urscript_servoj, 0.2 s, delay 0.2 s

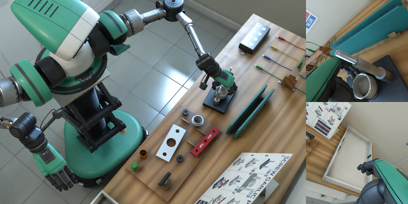R joints 8 116 29 115 105 -72 37, 457 -299 1168, 0 0 -100, 100 0 0, 96, tips 15 -12 123, 21 106 124, 4 106 125, -13 107 122, -28 104 102. L joints 100 83 -93 106 55 -75 57, 514 471 935, -9 13 -99, -85 -53 1, 53, tips 16 -10 124, 24 -79 125, 6 -77 125, -10 -43 56, -22 -42 51. Torso joints 220. Base. Camera 935 -289 2223, -39 32 -86, 65 76 -2
servoj([0.1480, 2.0214, 0.5070, 1.9985, 1.8258, -1.2566, 0.6372]) # right
rq_move(0) # right
set_thumb([0.015, -0.012, 0.123]) # right
set_index([0.021, 0.106, 0.124]) # right
set_middle([0.004, 0.106, 0.125]) # right
set_ring([-0.013, 0.107, 0.122]) # right
set_little([-0.028, 0.104, 0.102]) # right
servoj([1.7523, 1.4405, -1.6186, 1.8489, 0.9516, -1.3117, 1.0009]) # left
rq_move(114) # left
set_thumb([0.016, -0.010, 0.124]) # left
set_index([0.024, -0.079, 0.125]) # left
set_middle([0.006, -0.077, 0.125]) # left
set_ring([-0.010, -0.043, 0.056]) # left
set_little([-0.022, -0.042, 0.051]) # left
set_torso([0.220])
set_base([0.000, 0.000, 0.0000])

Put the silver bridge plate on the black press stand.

rq_move(30) # left
set_thumb([0.015, 0.003, 0.124]) # left
set_index([0.024, -0.097, 0.125]) # left
set_middle([0.006, -0.097, 0.125]) # left
set_ring([-0.010, -0.040, 0.064]) # left
set_little([-0.021, -0.040, 0.057]) # left
set_base([0.000, 0.000, -0.0001])
